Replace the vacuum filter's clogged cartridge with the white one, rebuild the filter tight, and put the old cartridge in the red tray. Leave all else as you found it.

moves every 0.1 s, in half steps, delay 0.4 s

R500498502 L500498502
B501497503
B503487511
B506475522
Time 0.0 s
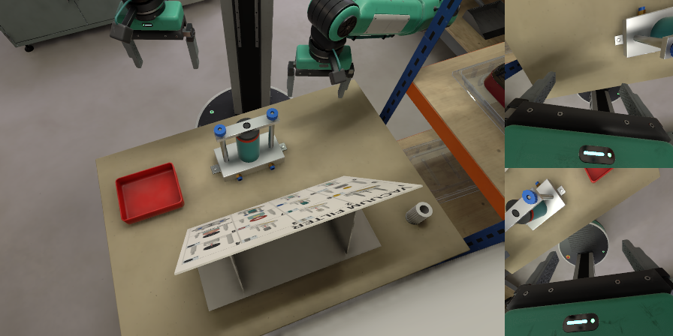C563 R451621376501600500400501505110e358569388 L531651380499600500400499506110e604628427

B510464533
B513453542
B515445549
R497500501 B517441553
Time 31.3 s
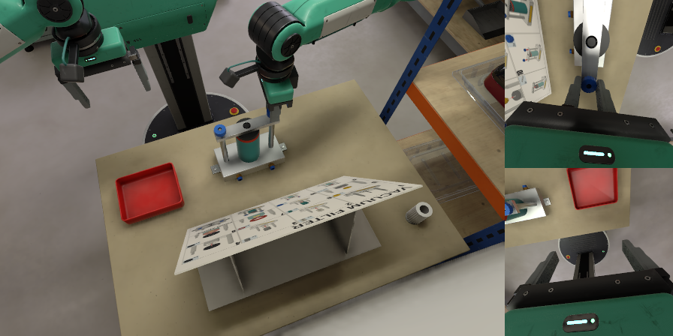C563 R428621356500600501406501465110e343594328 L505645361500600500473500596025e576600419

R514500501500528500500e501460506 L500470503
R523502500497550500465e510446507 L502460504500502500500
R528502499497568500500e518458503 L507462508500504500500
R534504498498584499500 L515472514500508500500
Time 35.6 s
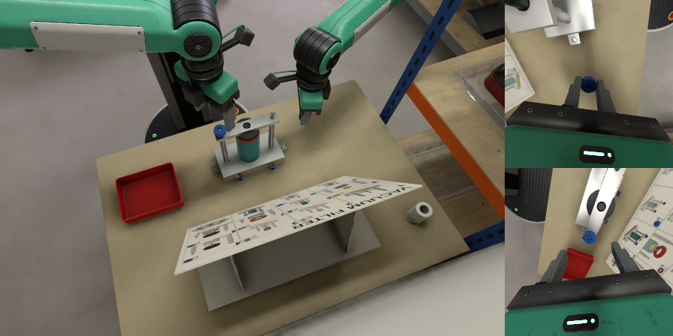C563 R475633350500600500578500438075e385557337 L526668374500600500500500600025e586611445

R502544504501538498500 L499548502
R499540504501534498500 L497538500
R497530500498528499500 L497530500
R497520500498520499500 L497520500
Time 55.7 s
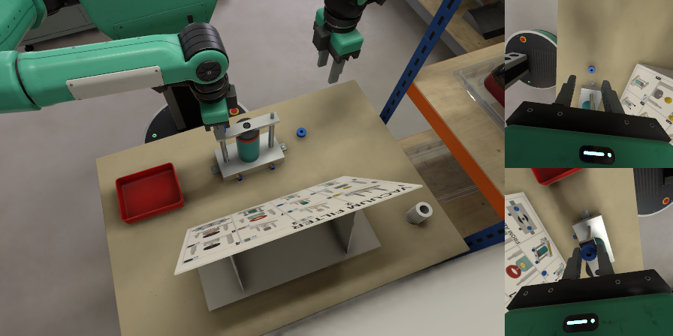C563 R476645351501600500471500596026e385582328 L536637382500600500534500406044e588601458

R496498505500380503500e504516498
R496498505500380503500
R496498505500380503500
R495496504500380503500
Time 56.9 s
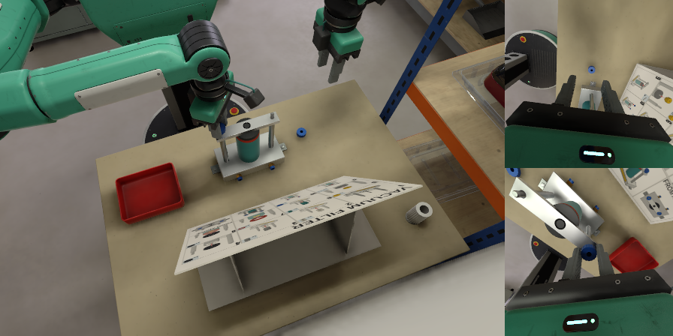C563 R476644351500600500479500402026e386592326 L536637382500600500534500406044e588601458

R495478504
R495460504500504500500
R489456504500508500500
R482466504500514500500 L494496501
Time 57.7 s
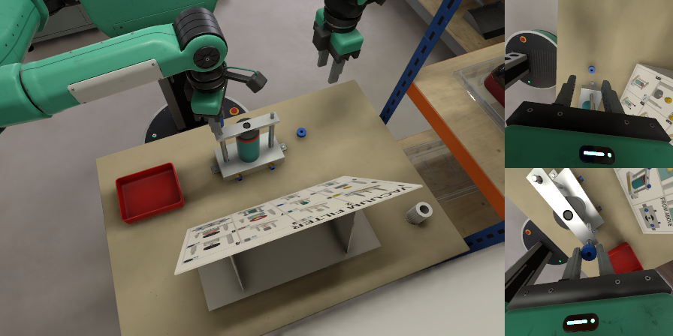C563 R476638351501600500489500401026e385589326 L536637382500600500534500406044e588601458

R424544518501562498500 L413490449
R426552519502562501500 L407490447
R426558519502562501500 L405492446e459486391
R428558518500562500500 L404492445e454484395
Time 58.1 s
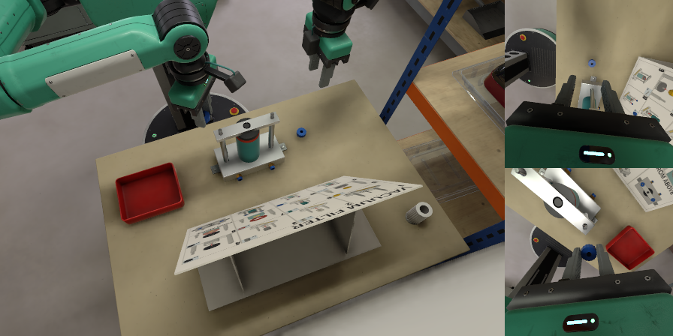C563 R467637353500600499464499407026e378587326 L529637378500600500533500406044e586600448

R428558518500560500500 L405492446e448486400
R428558518500558500500 L413496449e446488412
R438552516500550500500 L438502466e462494441
R453544512500538500500 L466508482e479502469
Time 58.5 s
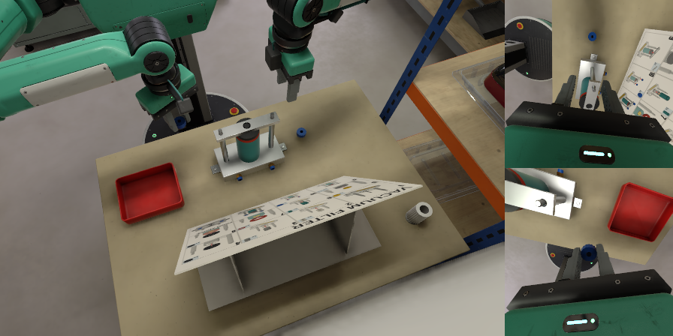C563 R451648357500600500425500433026e364591325 L510635367500600501533501406044e579598426

R473532509500524500500 L486510492e492508487
R484524508500514500500 L492512497e496510492
R492512504 L496506499e500506497
Le498508496
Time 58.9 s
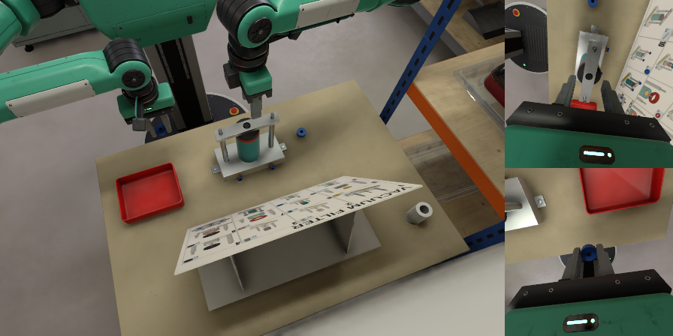C563 R437661361500600500405500470026e351597326 L492635357501600501533501406044e568595408

hold
L500500503
hold
hold
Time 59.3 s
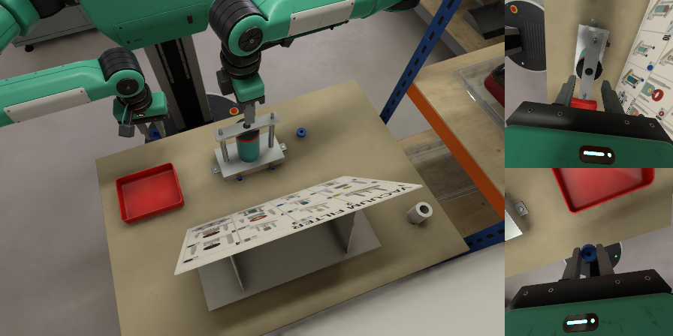C563 R433666362500600500402500482026e347601327 L490637355500600500533500406044e567596405

R502498501 L500498503
hold
L500498503
hold
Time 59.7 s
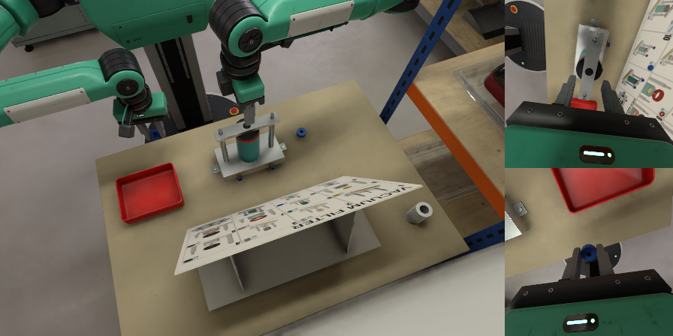C563 R433666362500600500402500481026e347601327 L490638355500600500533500406044e567597405

hold
L499512502
L499528502
L500540503
L500544503
L499540502
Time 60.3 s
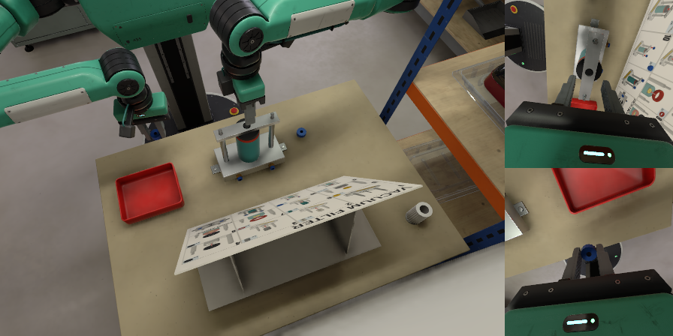C563 R433666362500600500402500481026e347601327 L490638356500600500533500406044e567597406

L499530502
L499520502
L499512502
hold
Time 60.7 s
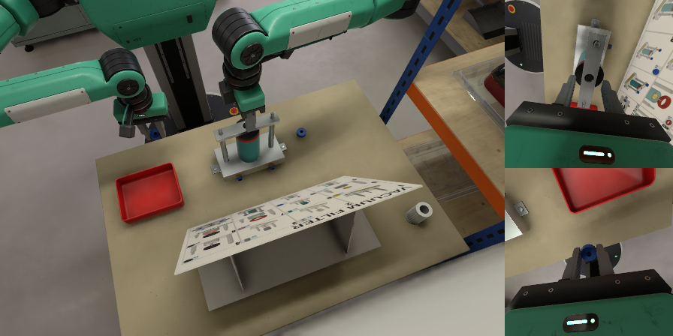C563 R433666362500600500402500481026e347601327 L490645356500600500533500406044e567601406

hold
L500498503497500500460
L500498503497500500460
R500498503 L499498502500500500462
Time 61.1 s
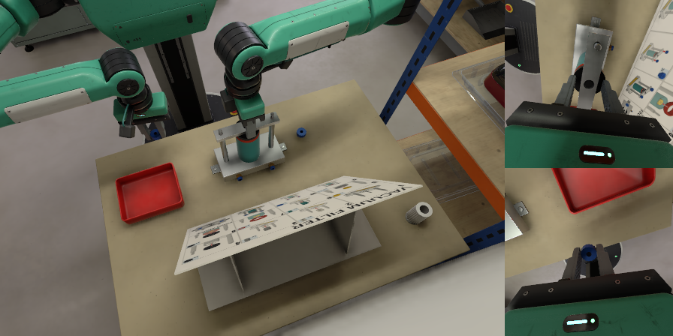C563 R433666362500600500402500481026e347601327 L490651356500600500533500406044e568604406

L499498502
L499494502
L499478502
R499500502 L499458502
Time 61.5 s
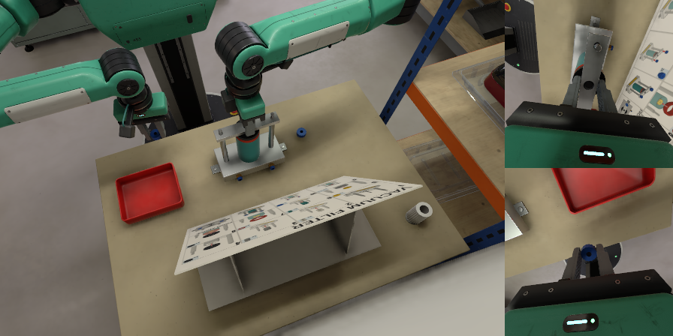C563 R433666362500600500402500481026e347601327 L490651356500600499533499406028e568604406

R499512502 L502444504
R499528502 L509440504
R500540503 L522454504
R500548503 L539474505e520484530
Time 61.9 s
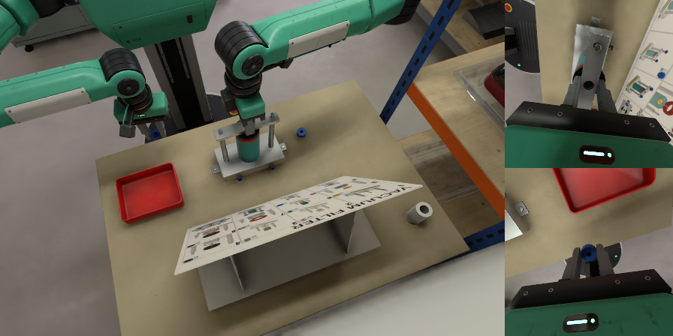C563 R433666362500600500402500481026e347601327 L490649356500600500533500406028e568603406

R499550502 L568490506
R499546502e504526501 L594496508
R500540503e503520500 L607500511
R500532503e503516500 L607504511
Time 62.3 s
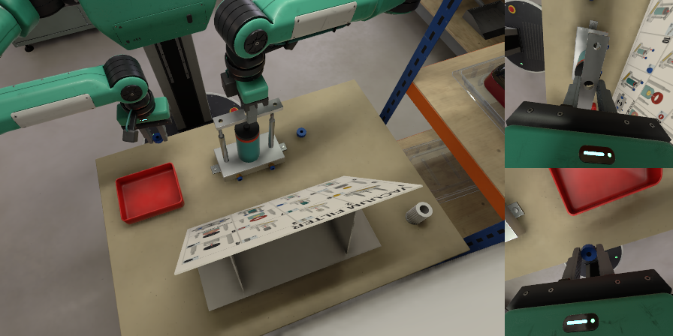C563 R433672362500600500402500481026e348604327 L492638356500600500533500406028e568598408

R499520502 L597516508
R498510499498500499514 L584528506
R497504500 L574550506
L569570505
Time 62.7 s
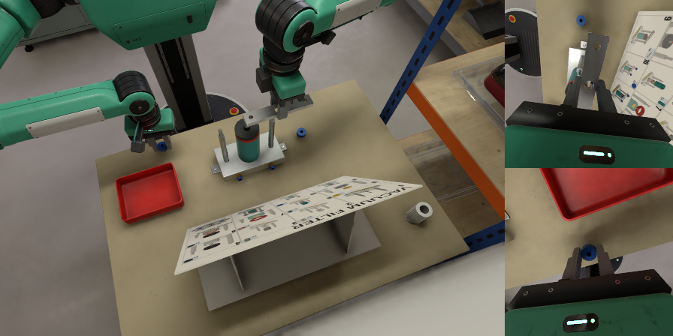C563 R433682362500600500402500481026e349610326 L511637357500600500533500406028e577598421

L568580506
L564578506
L552570504
L540558503
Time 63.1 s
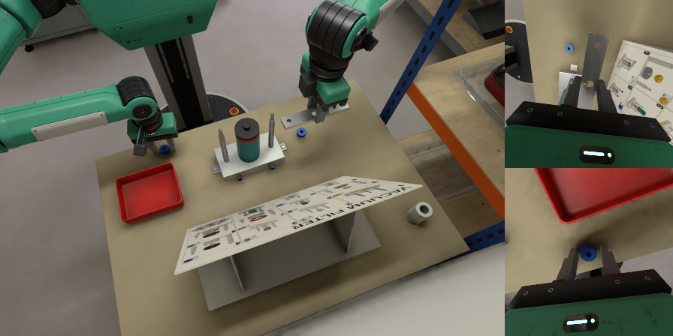C563 R433685362500600500402500482040e349611327 L530644357500600500533500406028e582602433

L526540502
L514528501
L503512502
hold
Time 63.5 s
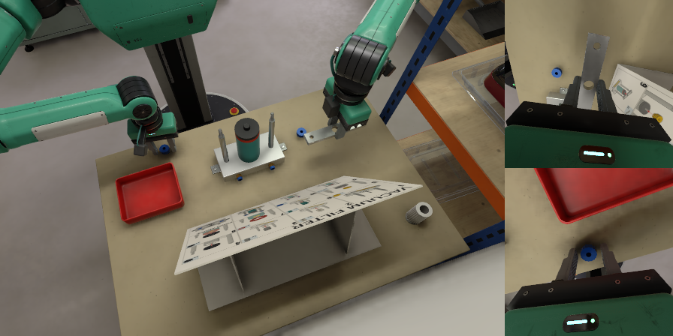C563 R433685362500600500402500481040e349611327 L544661358500600500533500406028e585609442

hold
L497498500
hold
hold
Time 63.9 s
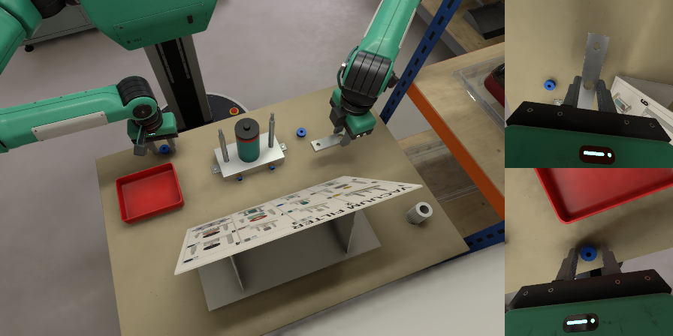C563 R433685362500600500402500481040e349611327 L548669358500600500533500406028e585612444

L497496500
R497500500 L494496501
Le499494494
hold
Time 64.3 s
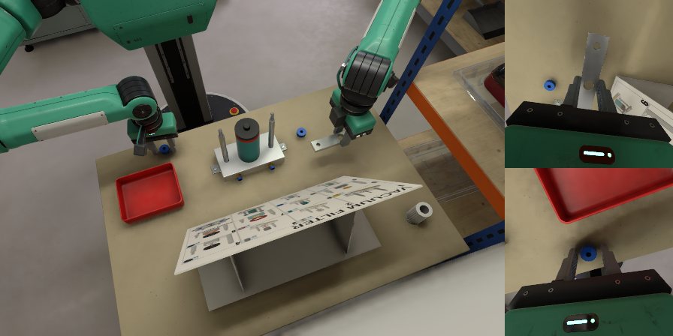C563 R433685362500600500402500481040e349611327 L548669358500600500533500406028e585612444

hold
L499512502
L500526500
L500540500
L499546502
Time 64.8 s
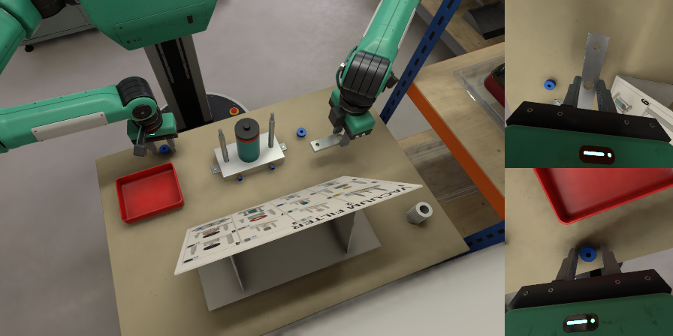C563 R433685362500600500402500481040e349611327 L547669358500600500533500406028e585611443

L499548502
L499546502500498500500
L497538500
L497528500
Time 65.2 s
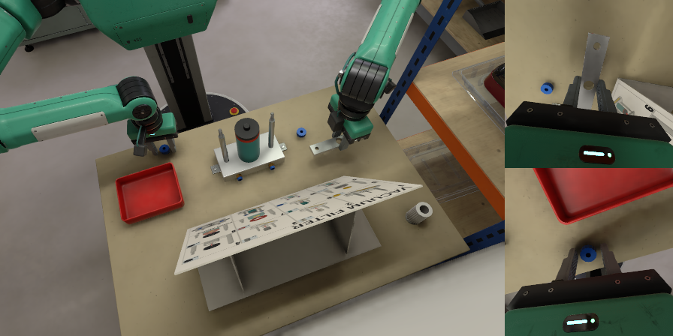C563 R433685362500600500402500481040e349611327 L547674358500600500533500406028e585613443

L499518502
R498496503 L499510502500500500517
R498480503500502500500 L499504502
R502460501
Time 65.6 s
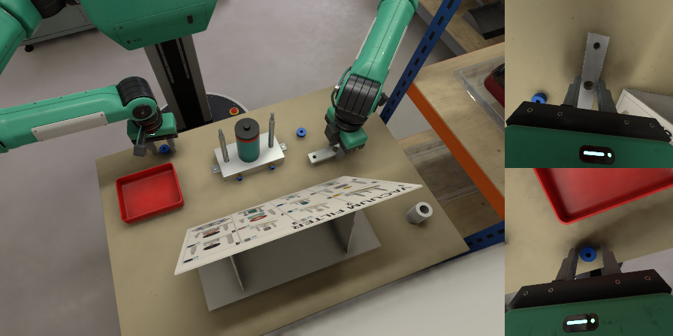C563 R433685362500600500402500481040e348611327 L547684358500600500534500406028e585617443

R510442500500508500500
R520428500500514500534
R534420498500524500500
R548418496500534500500
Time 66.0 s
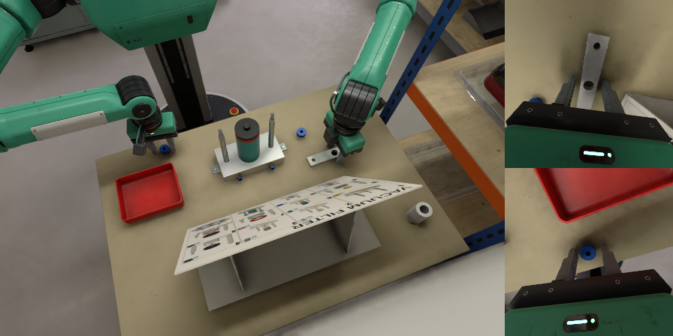C563 R433684362500600500402500482040e348611327 L547688358500600500534500406045e584618443

R555418497500538500500e554450495
R555416497500540500500e554448498 L499494502
R554416498498540499500e550450500 L498476503498504499500
R554418498500538497500e549450505 L496456505498510499496
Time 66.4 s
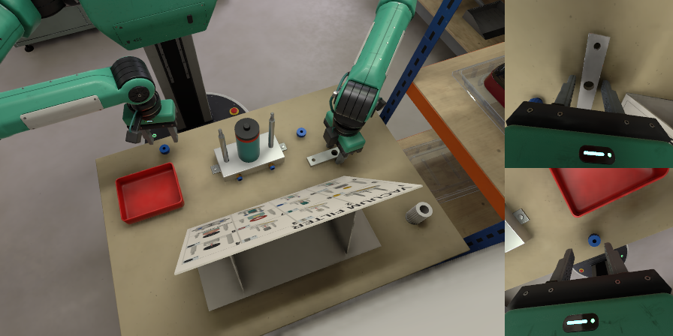C563 R437670361500600500400500493063e352603326 L547688358500600500534500406045e584618443

R555422497501540498500e552454507 L494438515500528500500
R558432496500542500500 L492428527500550500500
R568452496498548499500 L492424537500572500500
R578470494498556499500 L490428543501586498500
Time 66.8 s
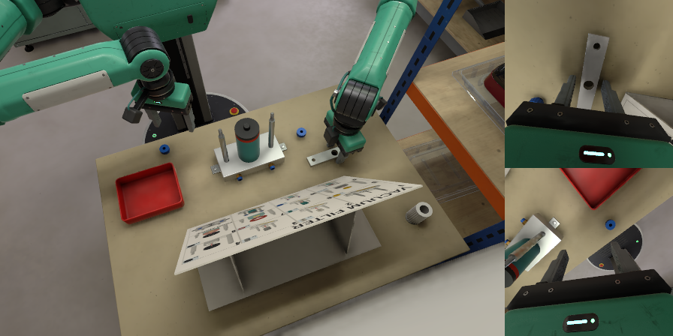C563 R449652360500600499402500522074e363592325 L548686358500600500533500406045e584617443

R583484493501560498500 L489430544501592498500e505472526
R588490494500562497500 L489430544501592498500e506472532
R588494494498562499500 L489430547503594500500e504476531
R579498495498556499500 L489430547502594501500e504480528
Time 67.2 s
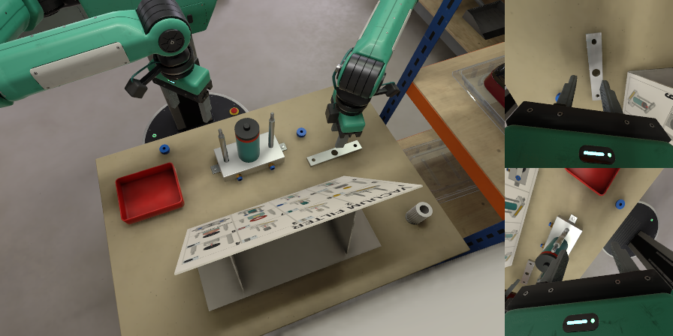C563 R463638359500600500414500552074e376583327 L547672363500600499499499400041e586612448

R554506495498538499500 L489432544500594500500e501482528
R527510498500520497500 L487432543501592498500e502484527
R510512500500510497500 L488438539501580498500e500484520
R504512501 L490448533501564498500
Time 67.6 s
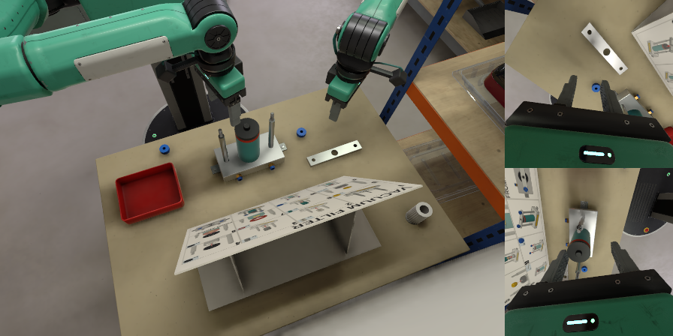C563 R482635357500600500446500584074e393579330 L545657372500600499435500424041e587606456

R503508500498502499500 L493462525500546500500
L496474519502528501500
R497498500 L497486510503514500500
hold
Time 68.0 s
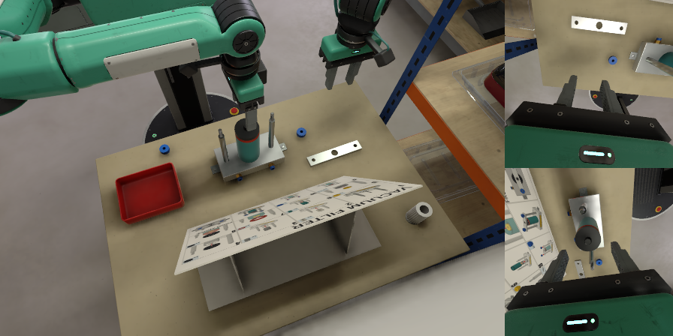C563 R490637357500600500464500593074e400580332 L544643381500600499402500479041e588602462

L497496500500500500500
L497498500
R498500503
R496514502
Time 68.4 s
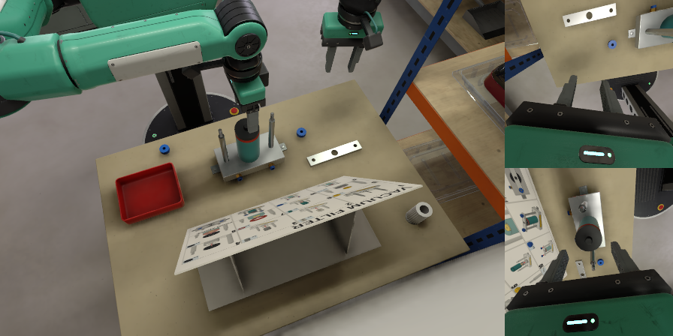C563 R491639357500600500465500594074e401580332 L543637385500600500400500503041e588601465

R497532500
R497548500502500501500
R497558500
R497560500
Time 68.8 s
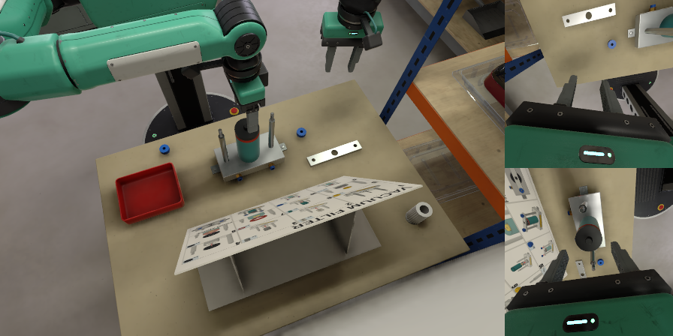C563 R491639357500600500465501594074e400580332 L543637385500600500400500504041e588601464

R498556503
R496548502
R497536500
R497524500
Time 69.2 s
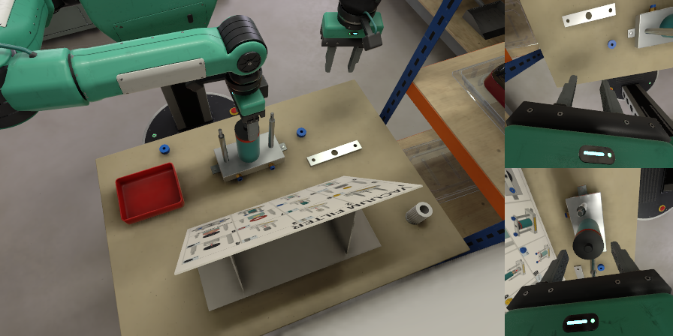C563 R491648356500600500465500594074e401586331 L543637385500600500400500503041e588601464

R497514500498500499460
R499504502498500499460
R499500502500500500460
R498498503500500500490
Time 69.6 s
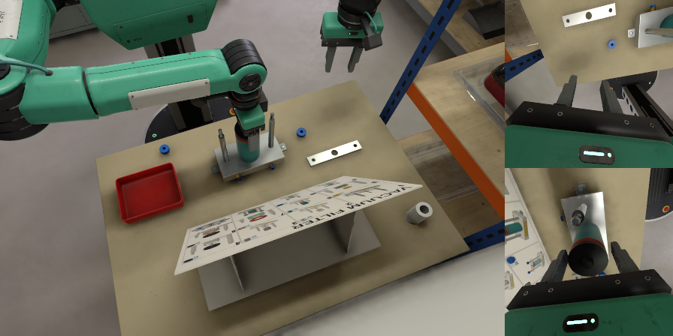C563 R491659356500600500465500594074e402591330 L543637385500600500400500503041e588601464

R496496502500500500490
R497478500500500500490
R499454502
R498426503e498462506
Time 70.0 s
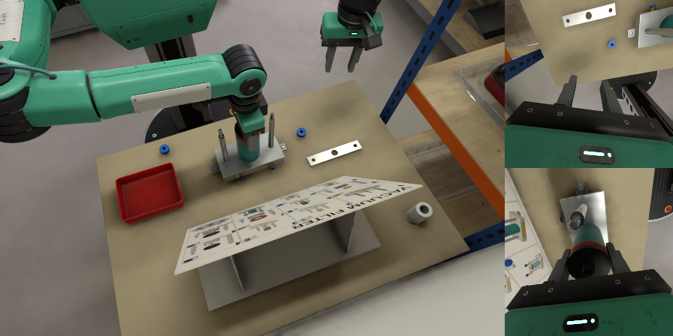C563 R491661356500600500465500594057e402592330 L543637385500600500400500503041e588601464

R496408502e494450508
R497394500e494444511
R497390500
R492390497500504500500
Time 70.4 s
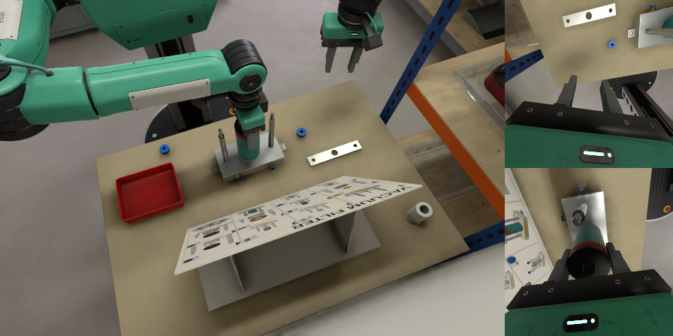C563 R491657356500600500465500594057e402590330 L543637385500600500400500503041e588601464

R488398493500508500500 L494498501
R479426484501514498500 L480498493500504500500
R468458473500520500500 L462498481500508500500
R447482450500534500500 L443500467500514500500
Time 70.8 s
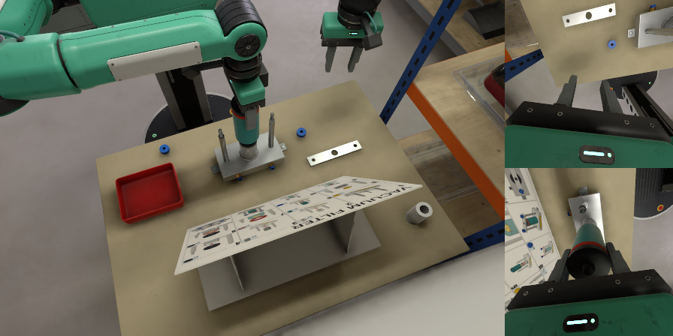C563 R491636356500600500465500594057e400578332 L543637385500600500400500503041e588601464

R429494431500548500500 L429500458498520499500
R420502424500554500500 L418500453498524499500e488490410
R422510428500554500500 L411498452500526500500
R425526430500552500500 L409498451500526500500
